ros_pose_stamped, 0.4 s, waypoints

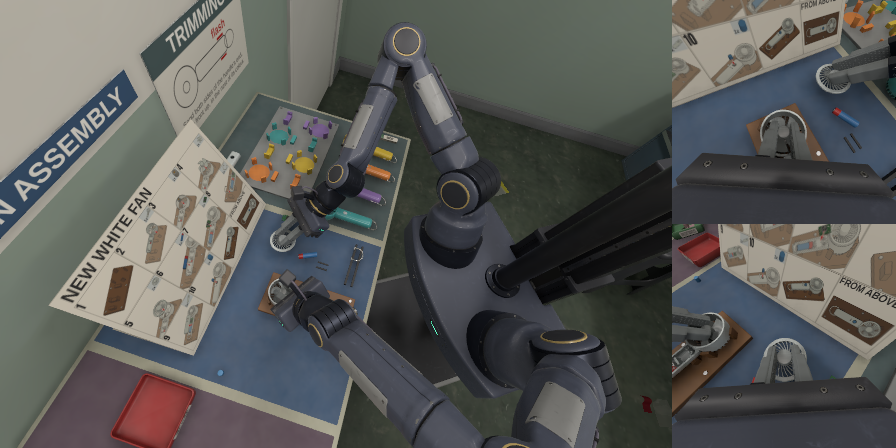R 489 -247 55, 69 15 -71, 21 -98 0, 20. L 516 -107 56, 30 -58 -76, -89 -46 -1, 16. Base. Camera 537 106 773, -23 -44 -87, -96 27 12
right_pose: {position: {x: 0.4887, y: -0.2469, z: 0.0553}, orientation: {x: -0.919, y: -0.098, z: -0.380, w: 0.042}}
right_gripper: {position: 0.0201}
left_pose: {position: {x: 0.5162, y: -0.1075, z: 0.0558}, orientation: {x: 0.800, y: -0.490, z: 0.298, w: 0.177}}
left_gripper: {position: 0.0160}
base: {forward: 0.0000, left: 0.0000, turn_left: 0.000}

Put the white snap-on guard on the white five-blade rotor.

right_pose: {position: {x: 0.4647, y: -0.2178, z: 0.0807}, orientation: {x: -0.919, y: -0.098, z: -0.381, w: 0.041}}
right_gripper: {position: 0.0000}
left_pose: {position: {x: 0.5168, y: -0.1075, z: 0.0580}, orientation: {x: 0.802, y: -0.490, z: 0.293, w: 0.178}}
left_gripper: {position: 0.0000}
base: {forward: 0.0000, left: -0.0001, turn_left: 0.000}
